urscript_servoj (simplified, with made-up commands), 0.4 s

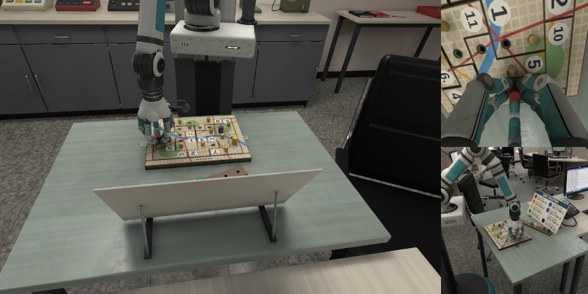R joints 12 38 119 1 23 38, 493 -92 39, 0 0 -100, 63 -78 0, 21, tips 0 -18 146, 18 -5 146, 11 15 146, -10 15 146, -17 -5 145. Torso joints 725. Base. Camera 1196 141 568, -79 -3 -62, -7 100 4
servoj([0.2140, 0.6556, 2.0810, 0.0095, 0.4019, 0.6674])
rq_move(221)
set_thumb([0.000, -0.018, 0.146])
set_index([0.018, -0.005, 0.146])
set_middle([0.011, 0.015, 0.146])
set_ring([-0.010, 0.015, 0.146])
set_little([-0.017, -0.005, 0.145])
set_torso([0.725])
set_base([0.000, 0.000, 0.0000])

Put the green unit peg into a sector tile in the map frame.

servoj([0.2015, 0.5827, 2.0865, 0.0082, 0.4697, 0.6813])
rq_move(199)
set_thumb([0.000, -0.025, 0.147])
set_index([0.024, -0.008, 0.147])
set_middle([0.015, 0.021, 0.146])
set_ring([-0.015, 0.020, 0.147])
set_little([-0.024, -0.007, 0.146])
